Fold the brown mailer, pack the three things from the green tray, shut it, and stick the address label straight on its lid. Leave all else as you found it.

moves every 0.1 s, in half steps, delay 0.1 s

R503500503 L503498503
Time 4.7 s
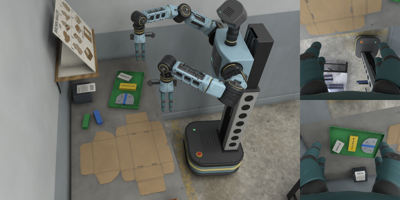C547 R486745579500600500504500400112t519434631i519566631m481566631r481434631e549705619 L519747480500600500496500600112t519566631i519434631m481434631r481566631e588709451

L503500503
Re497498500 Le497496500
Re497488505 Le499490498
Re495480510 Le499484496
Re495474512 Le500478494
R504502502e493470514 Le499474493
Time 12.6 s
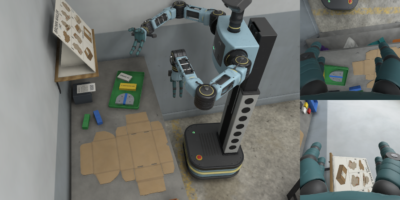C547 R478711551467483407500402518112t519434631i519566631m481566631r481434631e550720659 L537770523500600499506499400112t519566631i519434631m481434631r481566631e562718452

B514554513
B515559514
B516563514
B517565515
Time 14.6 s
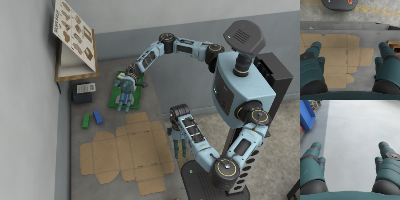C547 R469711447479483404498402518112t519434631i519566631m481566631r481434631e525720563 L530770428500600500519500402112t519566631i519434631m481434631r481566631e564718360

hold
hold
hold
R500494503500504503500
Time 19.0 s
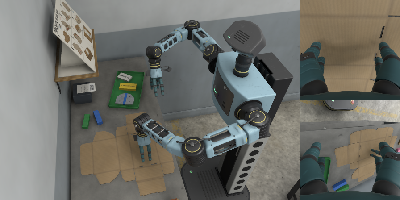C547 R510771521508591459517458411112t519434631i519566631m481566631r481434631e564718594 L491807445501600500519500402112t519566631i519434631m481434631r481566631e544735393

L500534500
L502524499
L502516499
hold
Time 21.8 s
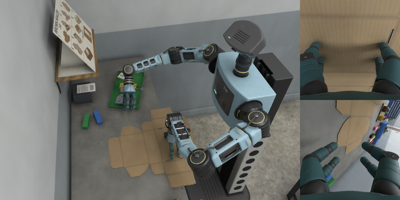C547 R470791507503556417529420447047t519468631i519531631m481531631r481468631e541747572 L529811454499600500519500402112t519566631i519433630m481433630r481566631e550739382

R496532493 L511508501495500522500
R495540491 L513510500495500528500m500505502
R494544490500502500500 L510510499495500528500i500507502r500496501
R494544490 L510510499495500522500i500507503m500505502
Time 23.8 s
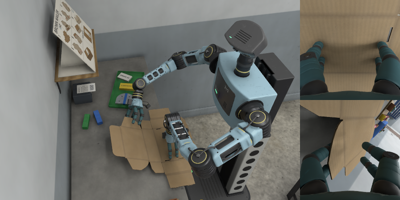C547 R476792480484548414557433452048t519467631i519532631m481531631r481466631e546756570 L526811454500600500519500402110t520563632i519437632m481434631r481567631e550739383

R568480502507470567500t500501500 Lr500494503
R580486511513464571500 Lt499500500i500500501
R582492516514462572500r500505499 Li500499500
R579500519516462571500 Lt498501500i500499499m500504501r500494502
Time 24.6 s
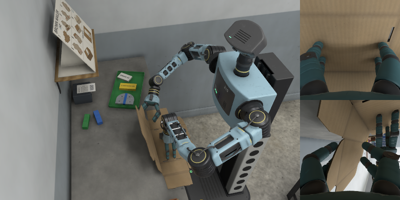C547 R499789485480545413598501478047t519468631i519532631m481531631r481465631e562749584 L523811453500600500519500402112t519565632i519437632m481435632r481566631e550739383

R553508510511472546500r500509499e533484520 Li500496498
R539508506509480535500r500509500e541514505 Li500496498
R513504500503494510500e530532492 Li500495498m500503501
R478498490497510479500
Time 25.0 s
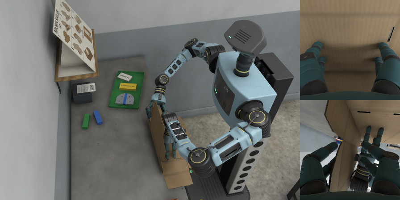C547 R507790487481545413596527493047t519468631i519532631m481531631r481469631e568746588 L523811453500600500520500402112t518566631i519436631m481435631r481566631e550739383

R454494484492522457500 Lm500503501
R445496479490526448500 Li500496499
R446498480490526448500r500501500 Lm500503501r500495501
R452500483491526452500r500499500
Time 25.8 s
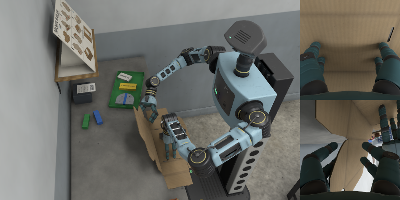C547 R491789482481545413591474467047t519468631i519532631m481531631r481471631e560757578 L523811453500600500520500402112t518566631i519432631m481434631r481565631e549739383

R446500486491528450500r500497501 Lm500503501
R446504489491526450500 Lr500496502
R447510490491524452500 Li500500499
R445514491491524452500 Li500501500
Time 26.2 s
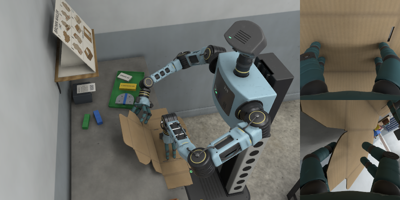C547 R483789480482545413576451458047t519468631i519532631m481531631r481468631e555758574 L523811453500600500520500402112t518566631i519433631m481434631r481566631e549739383

R445518494497520453500
R442524497502514451500 Lm500502501
R451524498506506458500r500500499
R469516498 Lr500496502
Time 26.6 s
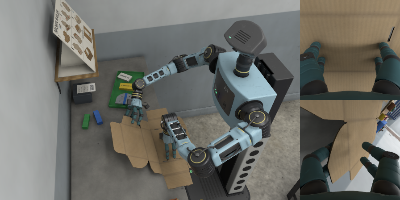C547 R473793480487549414553430453047t519468631i519532631m481531631r481468632e546760565 L523811453500600500520500402112t518566631i519433631m481434631r481566631e549739383

hold
Li500501501
R500500500
hold
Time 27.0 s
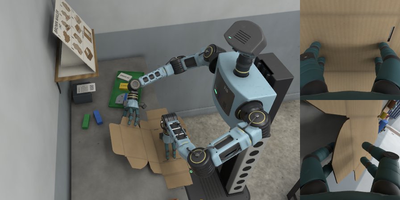C547 R471794480489550414549428452047t519468631i519532631m481531631r481468631e544759563 L523811453500600500520500402112t518566631i519433631m481434631r481566631e549739384

R501502502t500505500i500495500m500495500r500505500 Li500502500
R517512514504502505500
R536526527506504508500t500505500e532494541 Li500502501r500496501
R550536537509506511500t500505500i500495500m500495500r500505500 Lm500501501
R555540543509506511500t500504500i500495500 Lt501500500
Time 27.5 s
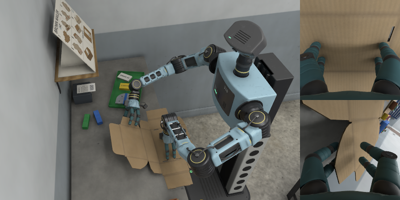C547 R474797482487552416550430449038t519473631i519528631m481527631r481472631e548759568 L523811453500600500520500402112t518566631i519433631m481434631r481566631e549739384

R555542543510506512500r500504500
R554536541509504511500t500506498i500492498m500492498r500508498 Li500503501
R549514532506502508500t500501500i500499500m500499500r500502500 Lr500497501
R542488522t500499500
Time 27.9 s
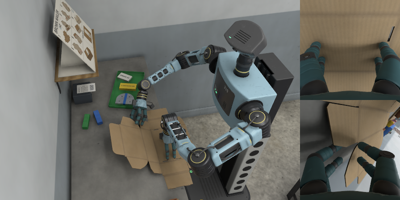C547 R482803489481555419553436444029t519478631i519522631m481523631r481477631e555757575 L523811453500600500519500402112t519566631i519433631m481434632r481566631e549739383

R540466510 Lt499500500
R541454499 Lm500501500
R544452486 Li500503501
R543456476t500501500
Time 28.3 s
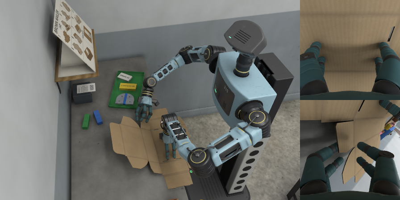C547 R489799492479556420554438443030t519476631i519522631m481523631r481477631e559753581 L523811453500600500519500402112t519566631i519433631m481434632r481566631e549739383

R543462464 Lt500499500
R539470453t500502500
R534478445
R529488438500500500500t500503500 L499508496
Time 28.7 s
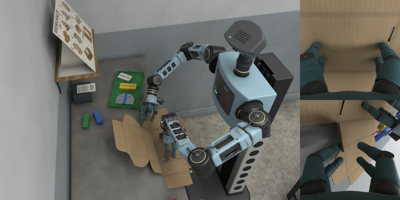C547 R496793487479556420553438443031t519475631i519523631m481523631r481477631e560749584 L523811453500600500520500402112t519566631i519434631m481434631r481566631e549739383

R522500436 Lr500497502
R515508437
R506518439 Li500504501
R499524443
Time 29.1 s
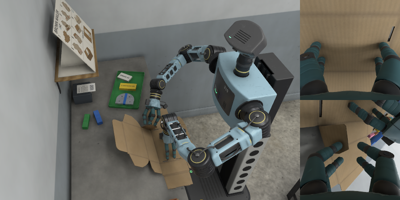C547 R499792477479556420554438443029t519477631i519523631m481523631r481477631e558753580 L523811453500600500520500402112t519566631i519434631m481434631r481566631e549739383

R492528451 Lm500501500
R489532459 Lt500499501m500500501
R487530469 Lm500499500
R488530476 Li500504502m500499500r500496501
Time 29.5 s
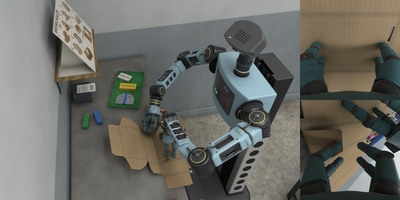C547 R498797468480556420554438443028t519478631i519523631m481523631r481477631e555760572 L523811453500600500520500402112t519566631i519434631m481434631r481566632e549739384

R491522487t500499499 Lt499499501m500500499
R496508495
R509482516t500498500 Lr500497500
R518458537
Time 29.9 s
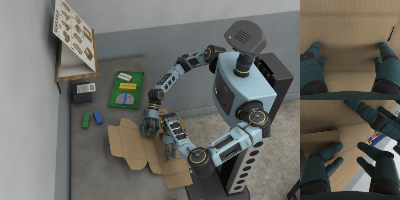C547 R497800466480556420554438443028t519478630i519523631m481523631r481477631e555761571 L523811453500600500520500402112t518566632i519434631m481434631r481566631e549739384

R518448564 Lt500499500m500500501
R513454583
R515466603 Li500504502m500501501
R527480614500500497500
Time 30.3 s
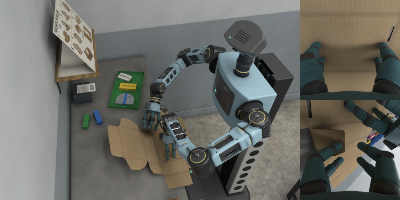C547 R499792477479556420553438442029t519477631i519523631m481523631r481477631e559751582 L523811453500600500520500402112t519566631i519434631m481433631r481565631e549739383

R554496609503498482500 Lr500498502
R579508596507498468500 Lt500499500
R602518579511498454500
R614522571511500448500
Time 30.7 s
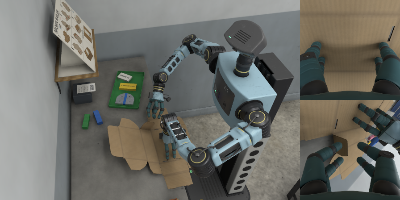C547 R507791493484559421549435442030t519477631i519523631m481523631r481477631e565738591 L523811453500600500520500402112t519566631i519434631m481434631r481566631e549739383

R618526565511500446500
R617530563511500446500 Lt499499500
R605538555510498450500
R590548547509498458500 Li500504501
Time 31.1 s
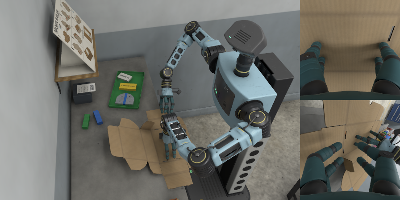C547 R528796506504566425525427437030t519477631i519523631m481523631r481477631e566716595 L523811453500600500520500402112t519566631i519434631m481434631r481566631e549739383

R564564529507498471500
R542574512
R523572490 Lt500499501r500498500
R515560474
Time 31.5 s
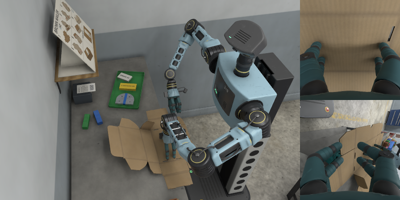C547 R538807510515567427514425435030t519477631i519523631m481523631r481477631e568723595 L523811453500600500520500402112t518566631i519434631m481434631r481566631e549739383

R512538461
R511520454
R507508462
hold
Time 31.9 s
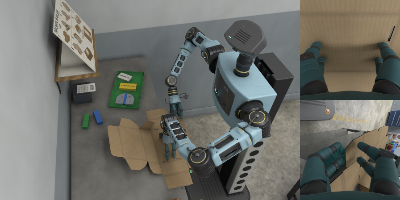C547 R540813505516567427514425435030t519477631i519523631m481523631r481477631e569731594 L523811453500600500520500402112t518566631i519434631m481434631r481566631e549739383

hold
Lr500498501
hold
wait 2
R501482502
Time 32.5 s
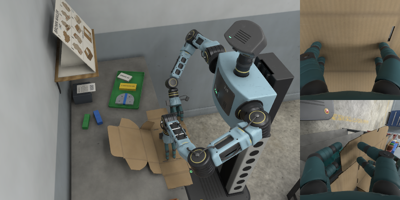C547 R541814503515567427514426435030t519477631i519523631m481523631r481477631e569734593 L523811453500600500520500402112t518566631i519434631m481434631r481566631e549739383

R500462503
R502446499 Lt500498501
R504440489
R506438476 Lt501498501
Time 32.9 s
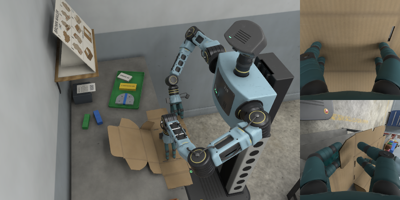C547 R541808503515567428514426434030t519477631i519523631m481523631r481476631e569729594 L523811453500600500520500402112t518566631i519434631m481434631r481566631e549739383

R508442467r500501500 Lr500498502
R510450457t500501500
R511458448 Lm500500499
R515470440r500502500 Lr500497501
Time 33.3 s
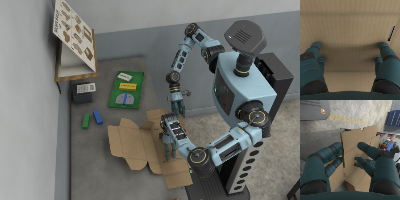C547 R542799498515567428514426434030t519476631i519523631m481523631r481476631e567724595 L523811453500600500519500402112t519566631i519434631m481434631r481566632e549739384

R514482436 Lt500498500i500503501
R515496435r500502500e496572483
R514506436r500502500e495578475 Lr500497500
R513518441t500501500r500502500 Lt499499501i500503502m500500501
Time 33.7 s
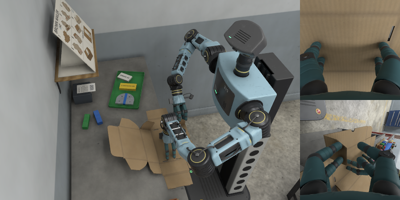C547 R544796488515567427514426434030t519477631i519523631m481523631r481476631e567733593 L523811453500600500519500402112t519566631i519434631m481434630r481566632e549739384

R511526446
R511534454 Li500504502m500501501
R509536464 Lr500498501
R506538474
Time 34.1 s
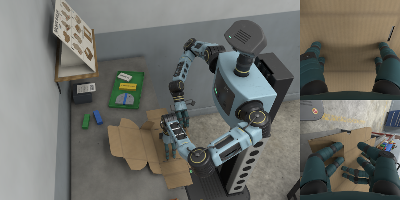C547 R545800479516567427514426435029t519477631i519523631m481523631r481478631e567746588 L523811453500600500520500402112t518566631i519434631m481434631r481566631e549738384

R506534482t500499500 Lm500501501
R504524489r500499500
R502508496
R498478513 Li500504501
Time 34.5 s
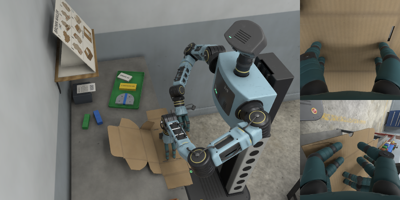C547 R546805477516567427514426435029t519477631i519523631m481523631r481479631e567752585 L523811453500600500520500402112t518566631i519434631m481434631r481566631e549739384

R493452532r500498500
R488442557r500498500
R485446578r500498500 Lt500499500
R478462600r500498500
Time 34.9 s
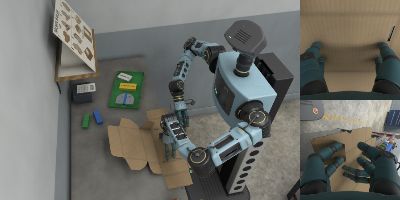C547 R545799483515567427514426434030t519477631i519523631m481523631r481477631e567745589 L523811453500600500520500402112t518566631i519434631m481434631r481566631e549739384

R471476617r500499500
R458496626 Lt500498500m500501500
R446512625503500500500r500501500
R436528623504502502500
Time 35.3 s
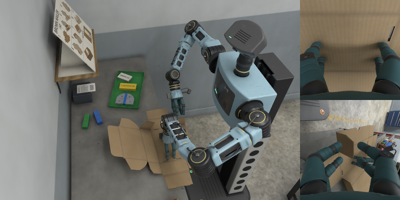C547 R540796502516567428514426434030t519477631i519523631m481523631r481476631e567720595 L523811453500600500520500402112t518566631i519434631m481434631r481566631e549739383

R435536618507502502500
R439546610507500502500 Lm500502500
R446552596507500502500 Lt500499501
R461562565
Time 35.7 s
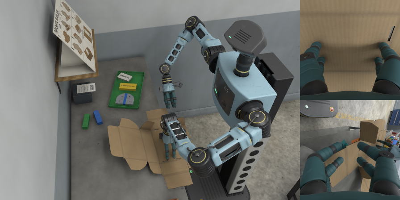C547 R528803523515570430514428432030t519477631i519523631m481523631r481477631e567714595 L523811453500600500519500402112t519566630i519434631m481434631r481566631e549739383

R477568535 Lr500498502
R494562502 Lm500501501
R503550482 Lt500498501
R509532464
